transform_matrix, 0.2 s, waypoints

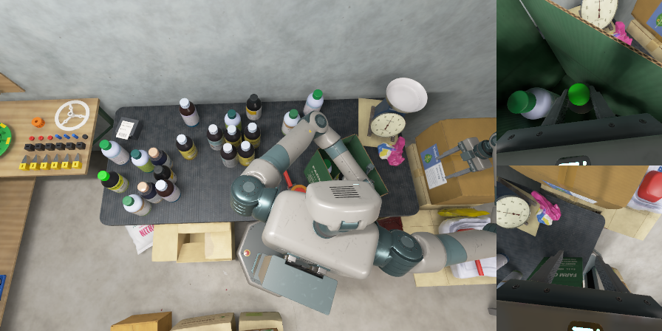R 568 -502 1156, -10 15 -98, -84 -55 0, 80. L 474 -181 965, 52 0 -85, -1 -100 0, 49. Base. Camera -89 152 2279, 30 13 -95, 36 -93 -2
right matrix: 0.540 -0.836 -0.098 0.568 -0.823 -0.549 0.147 -0.502 -0.176 0.002 -0.984 1.156; gripper: 0.080
left matrix: 0.855 -0.006 0.519 0.474 -0.006 -1.000 -0.002 -0.181 0.519 -0.001 -0.855 0.965; gripper: 0.049
base: 0.000 0.000 0.000

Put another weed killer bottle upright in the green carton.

right matrix: 0.540 -0.836 -0.098 0.567 -0.823 -0.548 0.147 -0.502 -0.177 0.001 -0.984 1.156
left matrix: 0.853 -0.007 0.522 0.472 -0.006 -1.000 -0.004 -0.181 0.522 0.000 -0.853 0.949; gripper: 0.040
